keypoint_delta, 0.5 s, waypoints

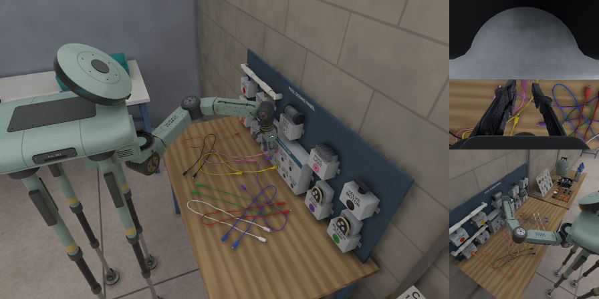R 230 922 1130, 20 98 8, 35 0 -93, 30. Base. Camera 1072, 0 63 77, 100 0 0

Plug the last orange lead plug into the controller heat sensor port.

R415479553496500499497500499 B500500500
